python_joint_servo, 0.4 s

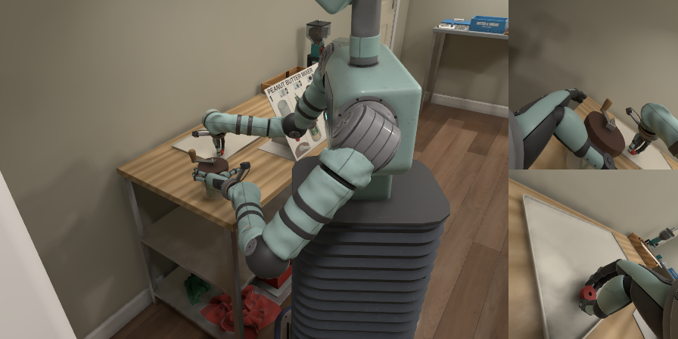R joints 21 25 1 80 28 -121 129, 452 -462 21, 0 0 -100, -4 -100 0, 20, tips 13 23 104, 20 54 105, 5 56 105. L joints 38 22 -74 96 122 34 -12, 400 -140 139, 5 -99 -14, -100 -5 0, 81, tips 13 30 91, 17 -108 92, 4 -109 92. Torso joints 318. Base. Camera 185 883 779, 8 -84 -53, -100 -7 -4
right.servo_j([0.366, 0.428, 0.019, 1.391, 0.495, -2.121, 2.257])
right.gripper.move(0.020)
right.move_thumb(0.013, 0.023, 0.104)
right.move_index(0.020, 0.054, 0.105)
right.move_middle(0.005, 0.056, 0.105)
left.servo_j([0.670, 0.381, -1.292, 1.677, 2.133, 0.587, -0.205])
left.gripper.move(0.081)
left.move_thumb(0.013, 0.030, 0.091)
left.move_index(0.017, -0.108, 0.092)
left.move_middle(0.004, -0.109, 0.092)
torso.move(0.318)
base.move(0.000, 0.000, 0.000)

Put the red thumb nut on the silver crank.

right.servo_j([0.357, 0.437, 0.041, 1.520, 0.551, -2.216, 2.231])
right.gripper.move(0.004)
right.move_thumb(0.015, 0.045, 0.095)
right.move_index(0.018, 0.043, 0.101)
right.move_middle(0.005, 0.045, 0.100)
left.servo_j([0.670, 0.381, -1.292, 1.679, 2.134, 0.588, -0.206])
left.move_thumb(0.012, 0.030, 0.091)
left.move_index(0.017, -0.108, 0.091)
